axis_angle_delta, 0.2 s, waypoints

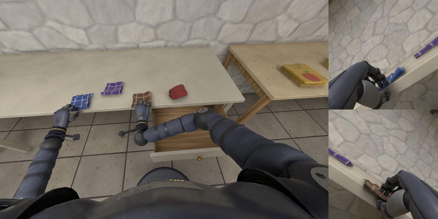R 541 103 801, 80 0 -60, 60 0 80, 14, tips 15 33 124, 21 62 125, 4 63 125, -13 60 122, -28 62 109. L 541 493 802, 80 1 -60, -60 0 -80, 15, tips 15 -32 124, 21 -61 125, 4 -63 125, -12 -58 122, -28 -60 109. Base. Head -5 55. Camera 122 -6 1353, 57 -5 -82, -9 -100 0

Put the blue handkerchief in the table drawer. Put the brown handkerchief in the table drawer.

right position: 0.1 0.0 -0.1; rotation: 0.16 0.97 -0.18 0.1; gripper: 1.6; thumb: 0.0 -0.2 0.0; index: 0.0 0.0 0.0; middle: 0.0 0.0 0.0; ring: 0.0 0.3 0.0; little: 0.0 0.3 0.0
left position: 0.0 0.0 0.0; rotation: -0.37 0.91 -0.19 0.1; gripper: 0.6; thumb: 0.1 -0.4 -0.1; index: 0.0 0.3 -0.1; middle: 0.0 0.2 -0.1; ring: 0.0 -0.2 0.0; little: 0.0 -0.2 0.0
